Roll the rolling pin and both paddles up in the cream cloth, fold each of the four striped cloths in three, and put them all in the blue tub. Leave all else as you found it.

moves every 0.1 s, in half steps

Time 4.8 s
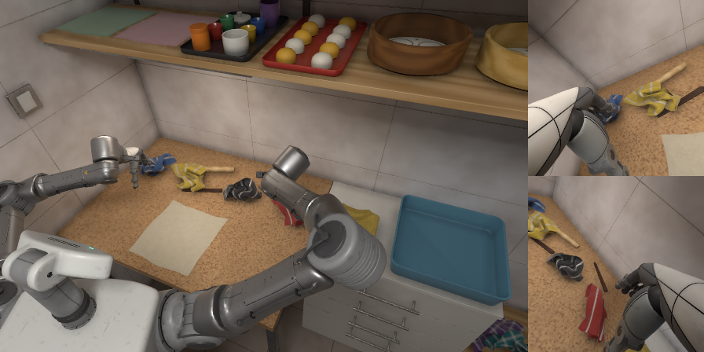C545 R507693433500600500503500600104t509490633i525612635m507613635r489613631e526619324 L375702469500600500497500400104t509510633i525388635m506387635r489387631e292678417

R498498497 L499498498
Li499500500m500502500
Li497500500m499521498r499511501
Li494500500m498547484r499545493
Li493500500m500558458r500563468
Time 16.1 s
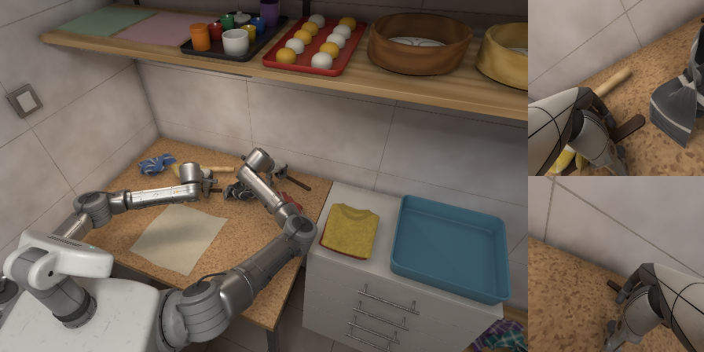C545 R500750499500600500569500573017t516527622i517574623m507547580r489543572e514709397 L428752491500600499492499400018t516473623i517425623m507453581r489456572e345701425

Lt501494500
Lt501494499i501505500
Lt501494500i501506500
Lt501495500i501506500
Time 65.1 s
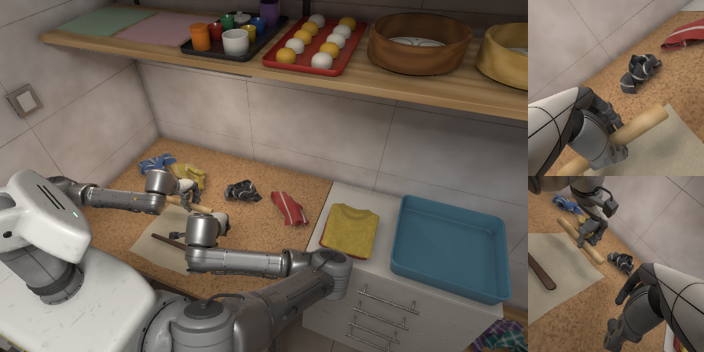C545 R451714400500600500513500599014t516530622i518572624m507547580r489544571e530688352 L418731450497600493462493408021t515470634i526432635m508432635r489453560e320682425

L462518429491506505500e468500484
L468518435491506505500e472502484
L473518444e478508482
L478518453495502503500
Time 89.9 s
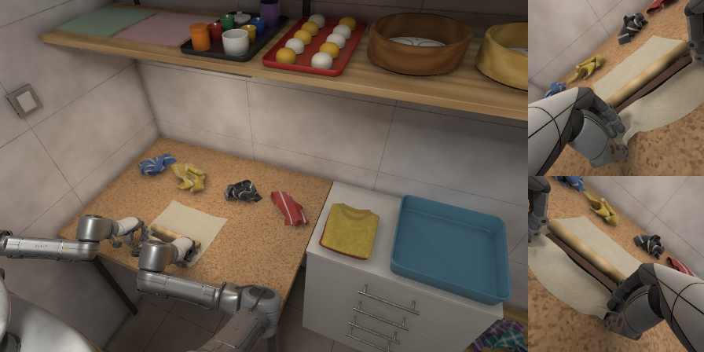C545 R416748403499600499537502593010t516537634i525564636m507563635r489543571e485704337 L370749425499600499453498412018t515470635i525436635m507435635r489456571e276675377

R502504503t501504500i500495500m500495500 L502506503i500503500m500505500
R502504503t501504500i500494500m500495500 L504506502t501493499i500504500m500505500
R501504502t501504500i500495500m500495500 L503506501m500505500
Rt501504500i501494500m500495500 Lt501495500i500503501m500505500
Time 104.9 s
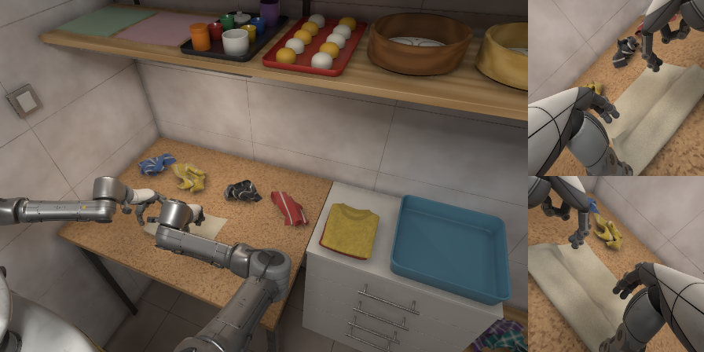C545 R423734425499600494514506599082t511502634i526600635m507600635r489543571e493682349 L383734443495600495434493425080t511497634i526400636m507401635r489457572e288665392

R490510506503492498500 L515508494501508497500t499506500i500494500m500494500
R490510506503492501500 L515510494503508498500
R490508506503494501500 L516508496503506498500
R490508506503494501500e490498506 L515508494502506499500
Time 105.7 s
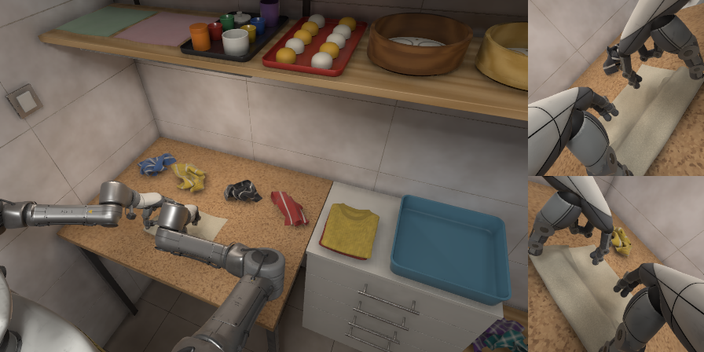C545 R419737428500600496506504600089t510499634i526603635m507603635r489543571e489683350 L389738442497600498428496431089t510501634i526396636m507396635r489457572e291669393

R497502499502498499500
hold
L501498497
hold
L501500497500502500500
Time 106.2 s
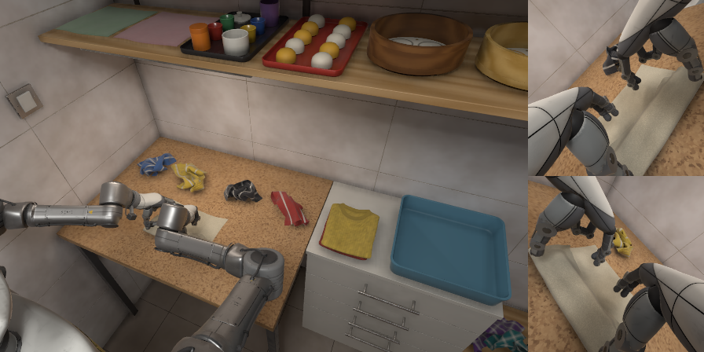C545 R418738429500600497505503600089t510499634i526603635m507603635r489543571e489683350 L389738442497600498428496431089t510501634i526396636m507396635r489457572e291670393

R502504499 L502506496
R499512498 L502512496
R497520499 L504520495502502499500
R496524498500498500500 L506524494
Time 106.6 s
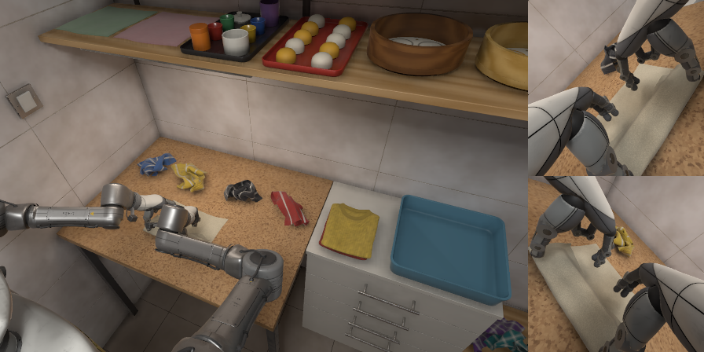C545 R418740429500600497505503600089t510499634i526603635m507603635r489543571e488684350 L389741442497600498427497432089t510501634i526396636m507396635r489457572e291671393

R496526498 L507526492499502498500
R495526496501498502500 L505524493500502500500e510514501
R495520496 L503522494e507510501
R497514495 L503514494
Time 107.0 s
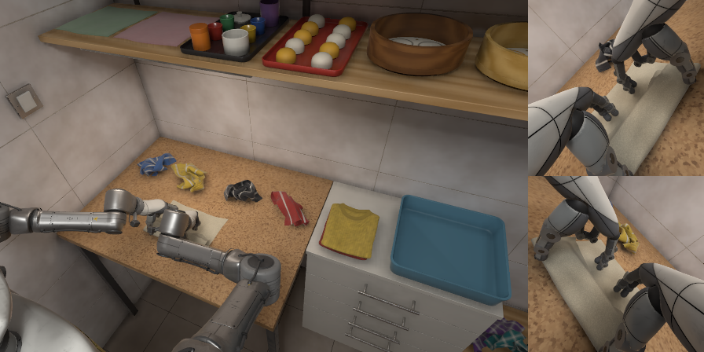C545 R417746429500600497503503600089t510499634i526603635m507603635r489543571e487687349 L390746441498600498426497433089t510501634i526396636m507396635r489457572e293675392

R497506495 L501508493
R498502492 L498502492
R498498488 L497498490
R497498486 L496496489
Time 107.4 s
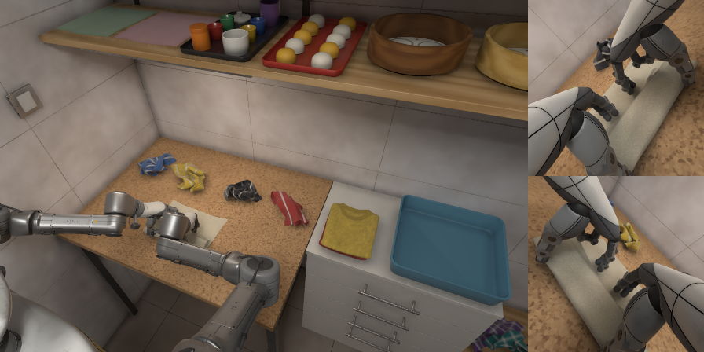C545 R416747428500600497503503600089t510499634i526603635m507603635r489543571e486688348 L390748440498600498426497433089t510501634i526396636m507396635r489457572e292675392

R496498484 L496498484
R493498483500502500500 L495498482
R494498481e498500501 L495498482500498500500
R492498482500502500500 L494498485
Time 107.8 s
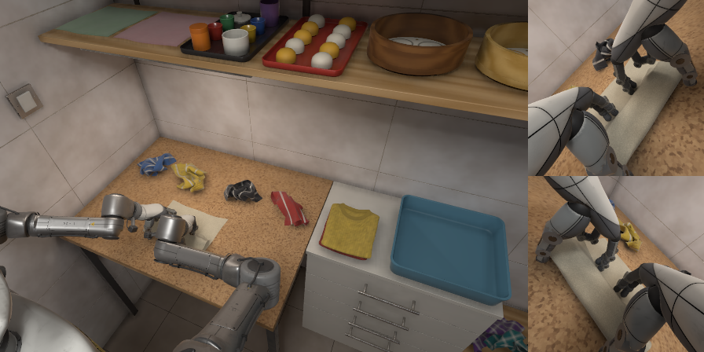C545 R415747425500600497504503600089t510499634i526603635m507603635r489543571e486689348 L389747437498600498426497432089t510501634i526396636m507396635r489457572e290676390

R497498486 L495498487500498500500
R496498489 L497498490
R498498492
L500498496
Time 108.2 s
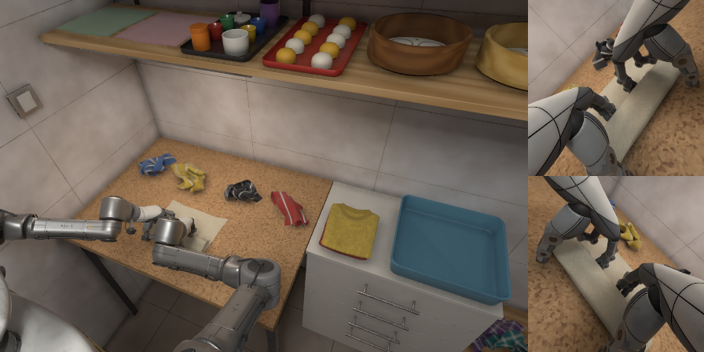C545 R414747423500600497505503600089t510499634i526603635m507603635r489543571e487689347 L388747435498600498427497432089t510501634i526396636m507396635r489457572e289676389

hold
hold
R508498493500506500500 L495498498500496500500
R514498488500510500500 L487498501500490500500
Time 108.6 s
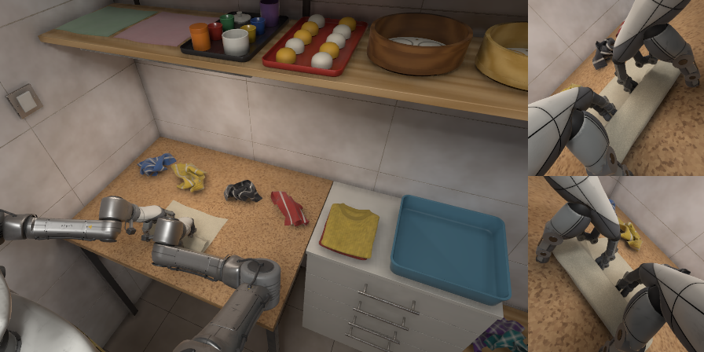C545 R414747422500600497506503600089t510499634i526603635m507603635r489543571e487690347 L388747435498600498428497431089t510501634i526396636m507396635r489457572e289676389

R518498483500514500500 L480498502500486500500
R519498480500516500500 L477496504500482500500
R520498479500518500500 L475498505500480500500
R523500480500520500500 L473498506500480500500
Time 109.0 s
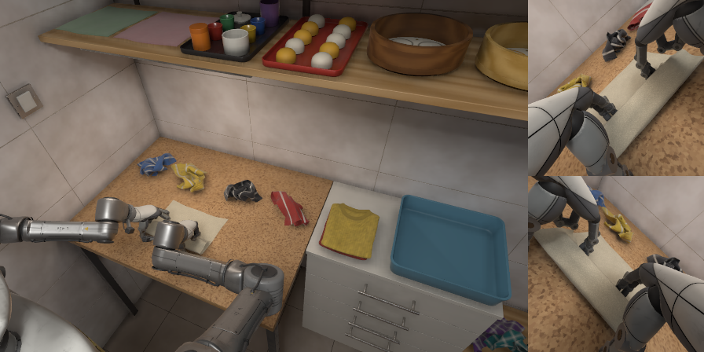C545 R418747419499600497517503598089t510499634i526603635m507603635r489543571e488692345 L383747436498600497437497423089t510501634i526396636m507396635r489457572e287677386

R524500482500518500500 L476498507500482500500
R522500485500516500500e507504496 L477498504501484502500
R518498487499512498500 L481498504501488502500
R515498489499510498500 L484498504500490500500
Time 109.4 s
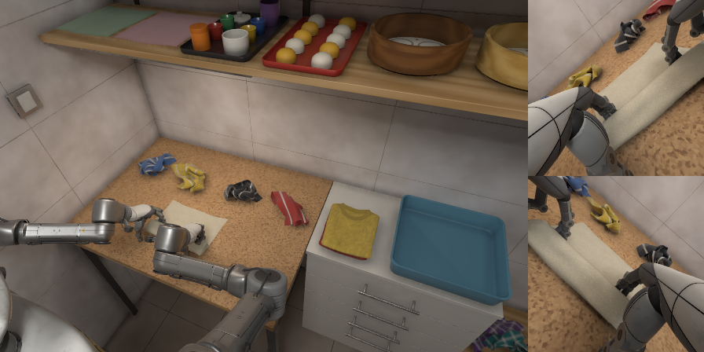C545 R422748416499600497528503596089t510499634i526604635m507603635r489543571e490694343 L378747438499600497445497416089t510501634i526396636m507396635r489457572e284677384

R513498490500508500500 L489498504500492500500
R510498494500506500500 L492498502
R511494499 L496492505
R508490502 L499488507500498500500
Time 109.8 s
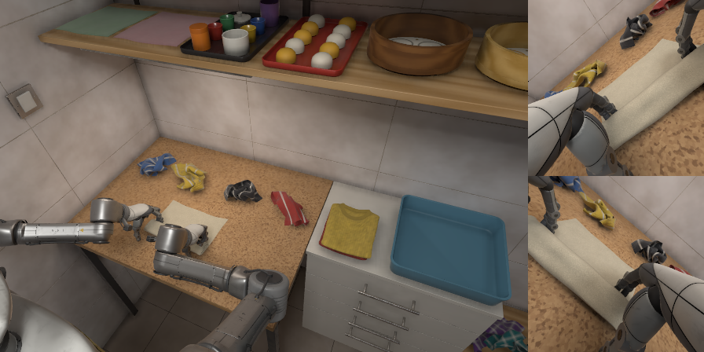C545 R425747415499600497533503594089t510499634i526604635m507603635r489543571e491694342 L376747439499600497449497414089t510501634i526396636m507396635r489457572e284677384

R507482505 L502480508
R506474506 L503474505502500499500
R500462500504498500500 L501462497503502498500
R493454492506496499500 L501456486505504497500
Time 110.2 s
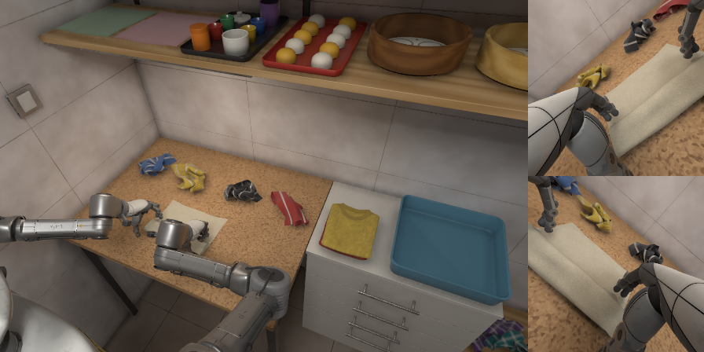C545 R425742417499600498532502595089t510499634i526604635m507603635r489543571e492692343 L376742441500600498449498414089t510501634i526396636m507396635r489457572e283674385

R488456486510494497500 L499456473509508495500
R483464482511492496500e503488505 L497464467512508493500e474480483
R475480475513492495500e499496503 L498480460514508492500e474494474
R470492471516492496500 L498494453514508492500
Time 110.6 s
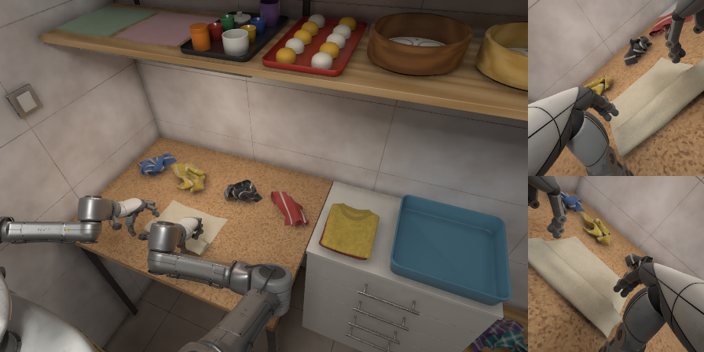C545 R422735414502600506528494596089t510499634i526604635m507603635r489543571e493690344 L376735435504600506445507417089t510501634i526396636m507396635r489457572e278671381

R465502467519492496500 L500502447513508490500
R463504463519492496500 L500506447515508489500
R467508466514494497500 L500506452513506490500
R473508472511496496500 L501508461509504492500
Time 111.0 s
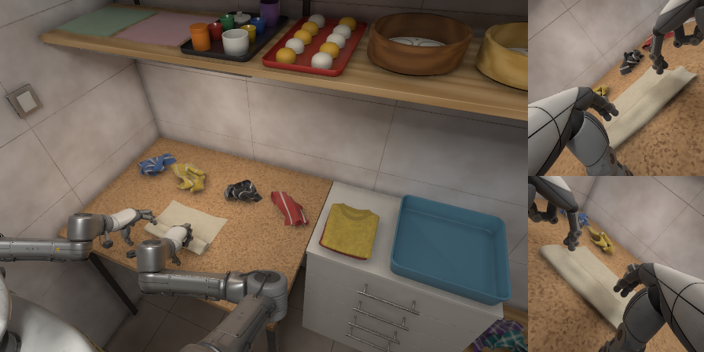C545 R415736408504598518522481596089t510499634i526604635m507603635r489543571e490695342 L376736425511598515441519421089t510501634i526396636m507396635r489457572e272676371

R484506484 L503504477
R494502494503498501500 L501502490
hold
R503498498
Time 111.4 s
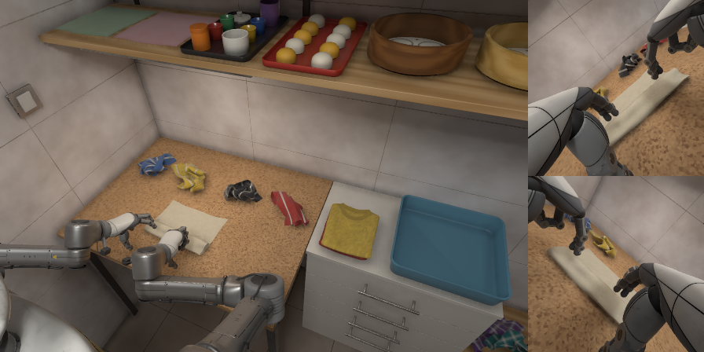C545 R412737406504598521521478595089t510499634i526604635m507603635r489543571e489696341 L376737423513598517441522422089t510501634i526396636m507396635r489457572e271678369

Re501492506
L501498497t502490502i500491497m500496500r500500501
Lt507456502i501475490m500484499r499500519
Lt513425490i502463482m499463494r497475550
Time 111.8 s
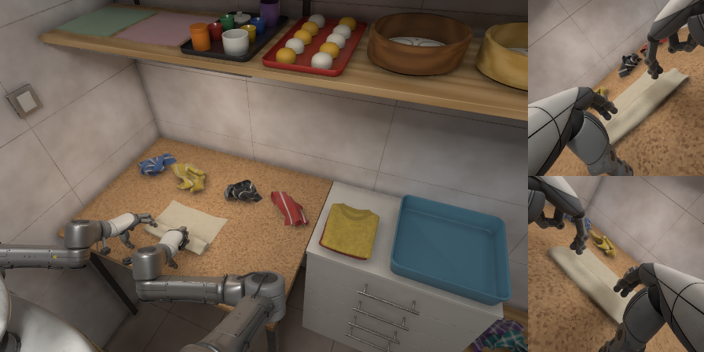C545 R413737406504598521521478595089t510499634i526604635m507603635r489543571e489695342 L376737423513598517441521422084t512488637i526386632m507391635r489458576e271678369

Lt518410468i502463476m498453484r493420551
Li502475480m498462481r493392514
Lt507468477i501487488m499481487r495415483
Lt503489490i501494494m499489490
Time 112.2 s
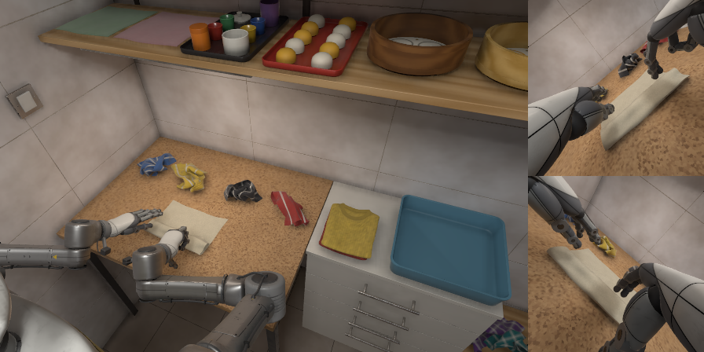C545 R413737406504598521521478595089t510499634i526604635m507603635r489543571e489695342 L376737423513598517441521422041t528403609i529349609m505343619r482365623e271678369

Lt501495494m500493493r499489490
Lr500497496
Rt501510502i500509498m500504500r500500501
Rt507544502i501523492m500518499r500499517
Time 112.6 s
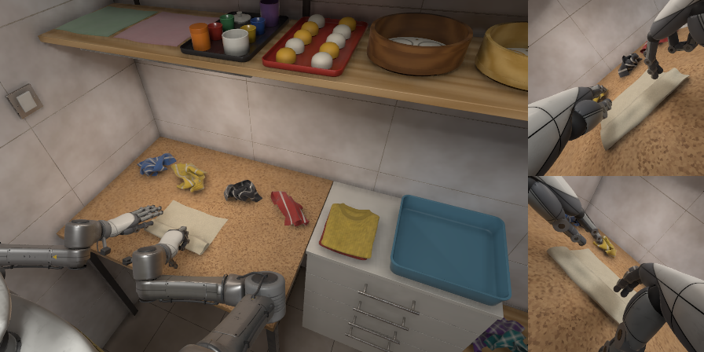C545 R413737406504598521521478595088t510501634i526605635m507604635r489543571e489695342 L376737423513598517441521422040t530396601i529345605m505334611r481344606e271678369

Rt513574490i502536483m499542491r496527551
Rt518590468i503539474m498551480r493583551
Ri502527478m498539478r492605519
Rt507532477i501514486m499519485r496585481
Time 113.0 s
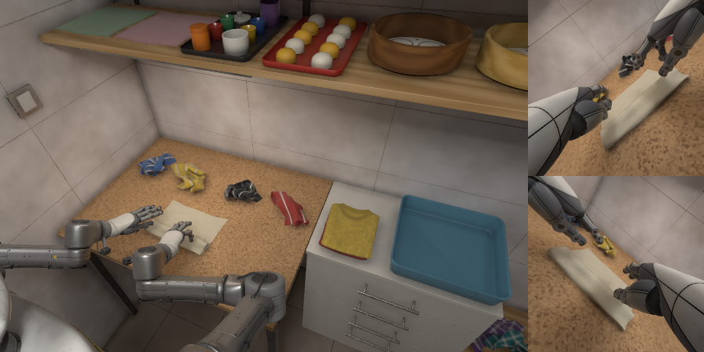C545 R413737406504598521521478595046t527592614i529650610m505658618r482618630e489695342 L376737423513598517441521422040t530396601i529345605m505334610r481344605e271678369

Rt503510491i500505494m499508492
Rt501505494i500502498r500513488
Rt501504496
R499504498 L501504497
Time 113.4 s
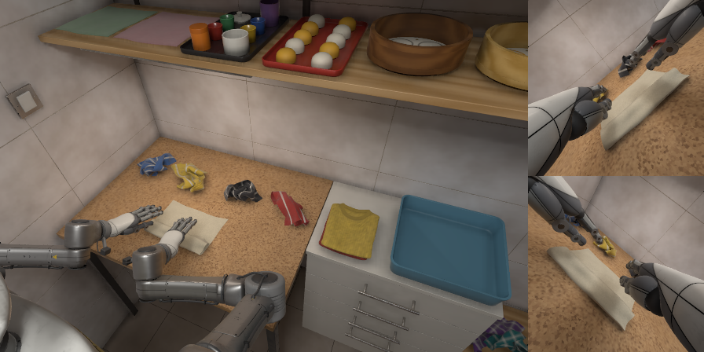C545 R413737406504598521521478595041t530604602i529655604m504666610r481657605e489695342 L376737423513598517441521422040t530396601i529345605m505334610r481344605e271678369

R498510497497500499500 L502510496
R495518496 L504518495498500501500
R495524496497502499500 L505522493
R494528494497502502500 L505526493498500504500
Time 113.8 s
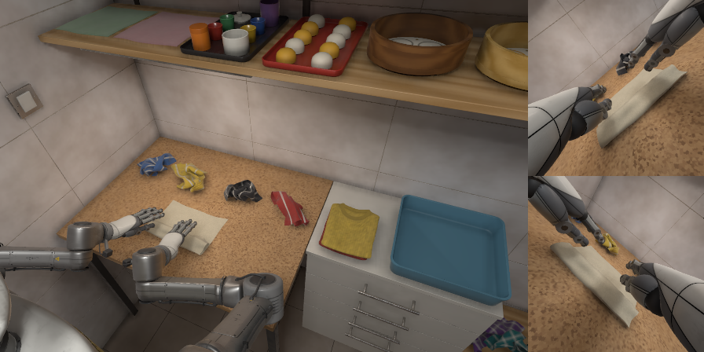C545 R412740406505598520521480596040t530604601i529655604m504666610r481657605e488697341 L376740422513598516441521422040t530396601i529345605m505334610r481344605e272680368

R493528495497502502500 L505528493498498504500
R493526495497500502500 L506526494497498502500
R493528495496500500500 L505528493497498502500
R495528496e490506499 L503528494
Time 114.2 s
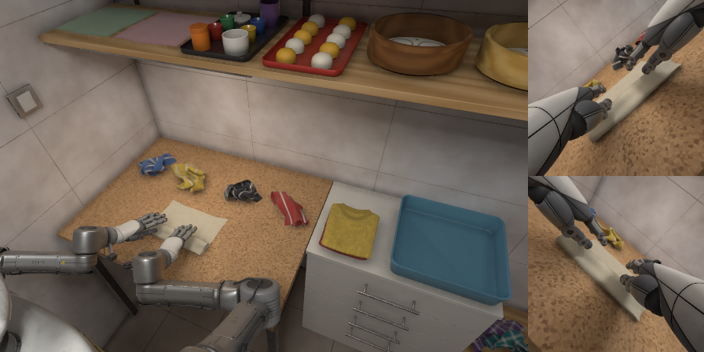C545 R410747405504599516522483596040t530605601i529655604m504666610r481657605e486700340 L377747421511598514442517421040t530396601i529345605m505334610r481344605e274685368

R495526496498502501500e491504500 L505526493499500503500
R495520496498502501500 L504520495499500503500
R495514496 L504512495498500501500
L502506496
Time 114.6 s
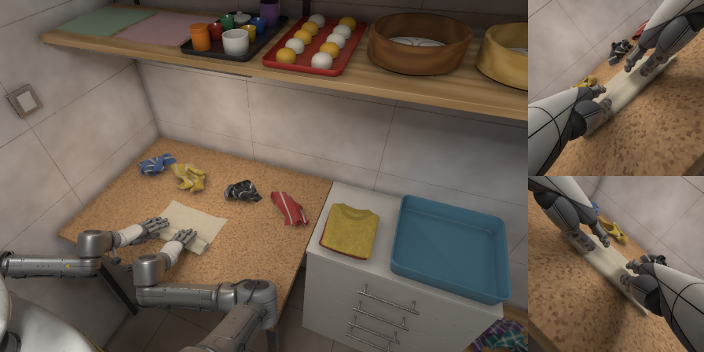C545 R409752405504599515523485596040t530605601i529655604m504666610r481657605e484701340 L378752421509599513441516420040t530396601i529345605m505334610r481344605e276688367

R501500497
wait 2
L501498497
R501500497 L501500497
L500502496
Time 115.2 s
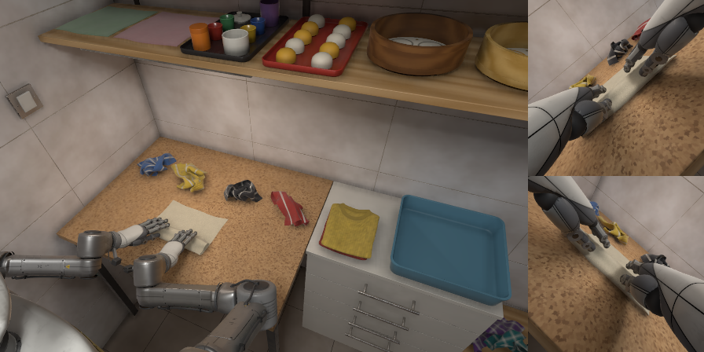C545 R409752405504599515523485596040t530605601i529655604m504666610r481657605e484701340 L378752420509599512441516420040t530396601i529345605m505334610r481344605e276688367

L500504496
L498504497
R501500497 L498504497
hold
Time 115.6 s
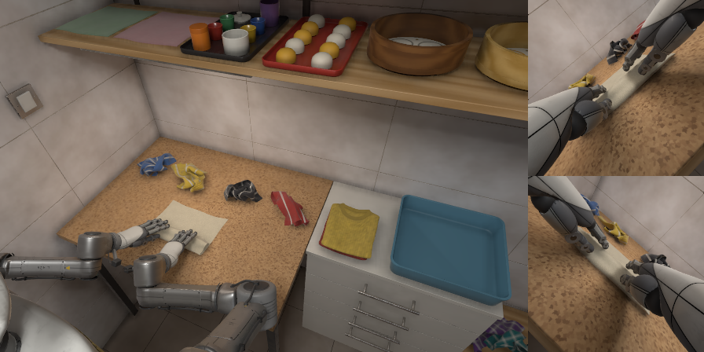C545 R409752405504599515523485596040t530605601i529655604m504666610r481657605e484701340 L378753420509599512441516420040t530396601i529345605m505334610r481344605e276689366

R501500497 L501502497
R500500496 L500504496
L500504496
R501500497 L500504496
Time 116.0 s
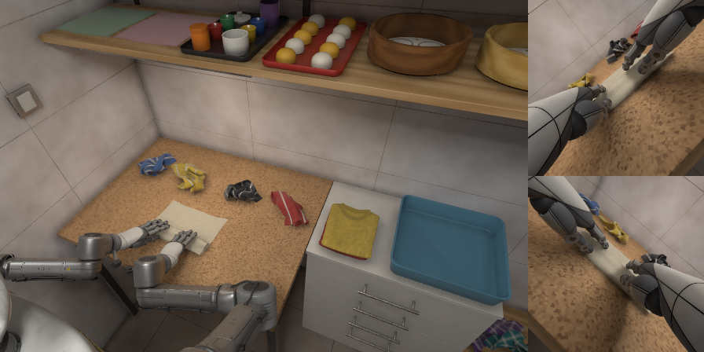C545 R409753404504599515523485596040t530605601i529655604m504666610r481657605e484702339 L377754420510599513442516420041t530396601i529344603m505334610r481344605e276690366

hold
Li499502502
hold
Li499503503
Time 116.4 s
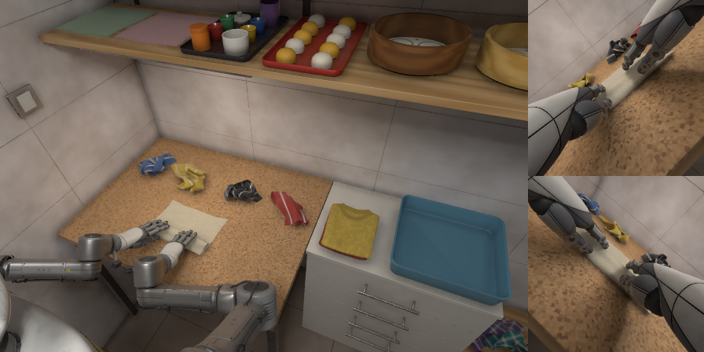C545 R409753404504599515523485596040t530605601i529655604m504666610r481657605e484702339 L377755420510599513442516420041t530396601i529344603m505334610r481344605e276690365

Lm499501500
Li500503504
Li500503504
Li500504504
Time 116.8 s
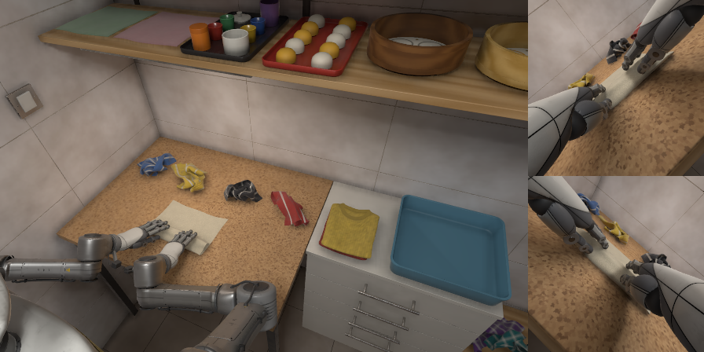C545 R409753404504599515523485596040t530605601i529655604m504666610r481657605e484702339 L377755420510599513441516421040t530396601i529344603m504335610r481344605e276690365

hold
Lm501500500
Li499504504
hold
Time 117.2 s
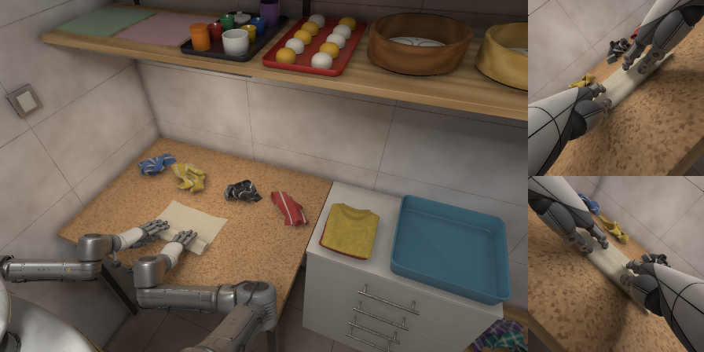C545 R409753404504599515523485596040t530605601i529655604m504666610r481657605e484702339 L378754420510599513441517421040t530396601i529345604m505335610r481344605e276690365

hold
Li499503504
R502498499 L500502500i499503505
R504500502 L502502503
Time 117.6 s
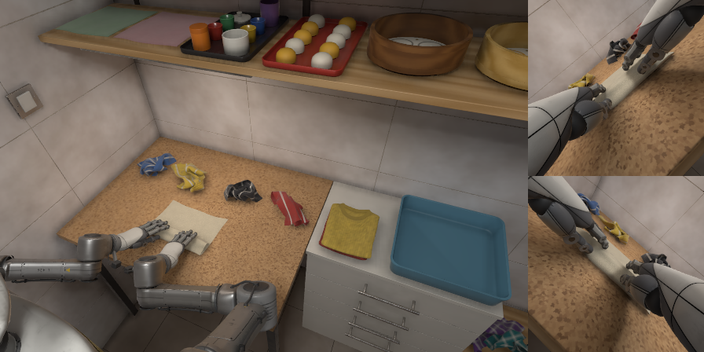C545 R409753404504599515523485596040t530605601i529655604m504666610r481657605e484702339 L378754420510599513441517421040t530396601i529345604m505335610r481344605e276690365

R506504506 L505504504
R504504507 L506506506i499506506
R504502507 L504506507i500507507
R504502507 L503506505i500506506
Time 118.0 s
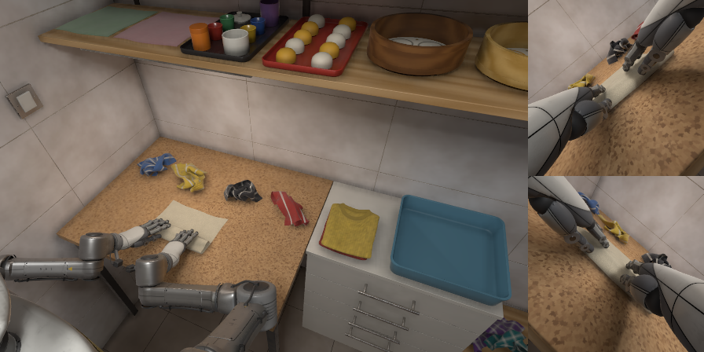C545 R410754406504599515523485596040t530605601i529655604m504666610r481657605e484702340 L378755421511599513442517421040t530396601i528344604m505335610r481344605e277691366

R506504506 L503506505
R506504506 L503506505
R506504506 L503506505
R504504507 L503506505
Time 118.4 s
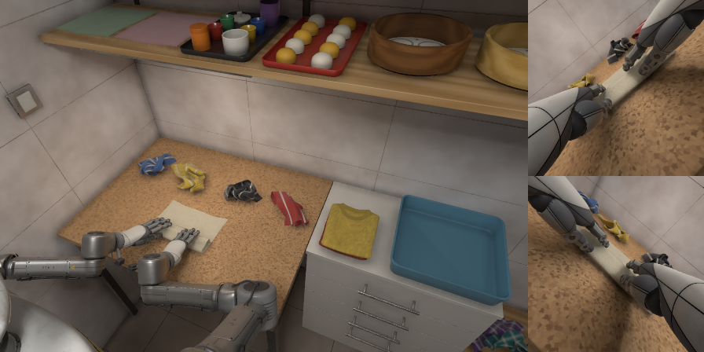C545 R411755408504599515523484596040t530605601i529656603m504666610r481657605e484702340 L379756423511599513442517421040t530396601i529344603m505335610r481344605e278691367

R504504507i500499502 L504504507i500506507
R504502507 L504504507
R506504506t500499501i500498503 L503506505i500506507
R506504506i500497503 L503506505
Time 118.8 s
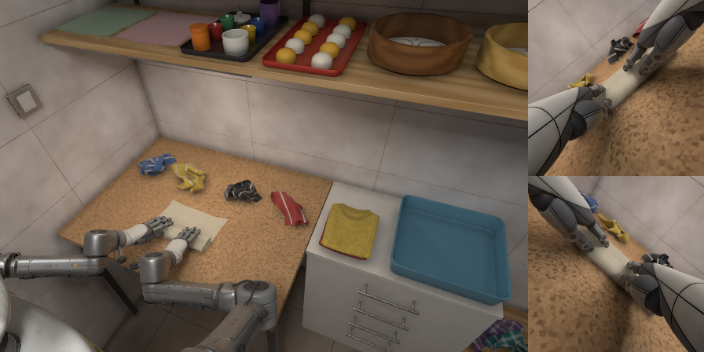C545 R411755410504599515523484596040t530605601i529657603m504666610r481657605e484701340 L380756425510599513442517421040t530396601i529344604m505335610r481344605e279692368

R506504506t500499501 L503506505
R507506508t500499501 L504508507
R507506508i500497503 L504508507t500499500
R506506510i500496504 L505508509i501506506
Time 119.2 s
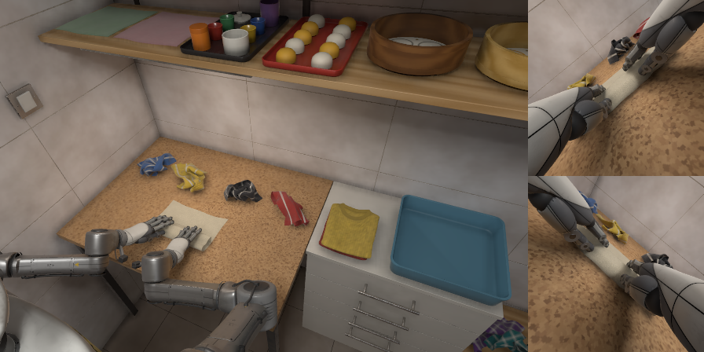C545 R412756411504599516523483596040t531605600i529657602m504666610r481657605e484701340 L381756426511598514442518421040t530395601i528344604m505335610r481344605e280692368

R506506510496500500500 L505508509
R508508509i500495505 L505508509t500501501i501507507
R506508506i501496505 L504508507
Rt499498503i501495506
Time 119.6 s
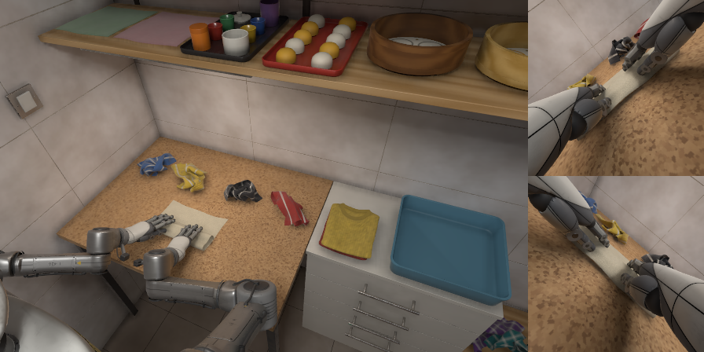C545 R413756413504599516522483596039t531606599i528656602m504666610r481657605e484701340 L381756428511598514442518421038t531394599i528345604m505335610r481344605e281693369

Ri501494507 Lt499502503
Rt499496505
Rt499495506 Lt499505506i501505505
Lt499504505
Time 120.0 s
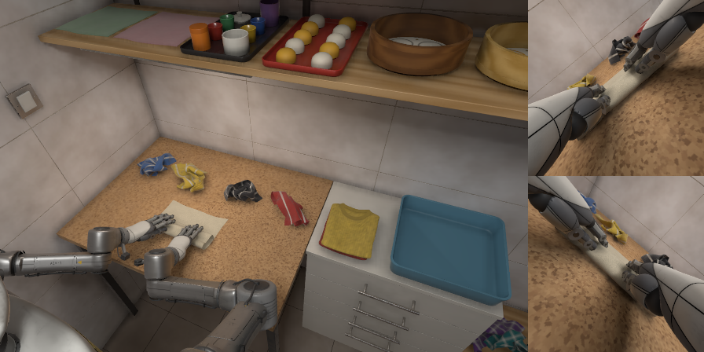C545 R413756413504599516523483596034t532609595i529654605m504666610r481657605e484701340 L382756429511598514442518421034t532391596i529347607m505335610r481344605e281693370

Rt498491511 Lt498507509
Rt497490512 Lt498508509
R502504499t497489513 L501506497t498509510
R503502501t497489513i500497504 L500502500t498507508i501502502
